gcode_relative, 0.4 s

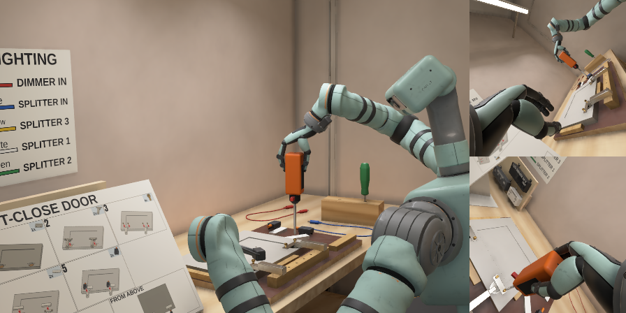R 518 -105 245, 0 1 -100, 96 27 0, 36, tips 13 14 105, 18 62 105, 4 63 105. L 445 288 147, 39 -51 -77, -47 61 -64, 22, tips 13 -22 104, 18 -56 105, 4 -57 106. Base. Camera -233 1136 490, 60 -79 -15, -80 -60 -2

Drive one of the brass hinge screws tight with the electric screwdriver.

T1 G91 G1 X0.5 Y-1.1 Z-5.5 A0.0 B0.0 C0.0 S21.1
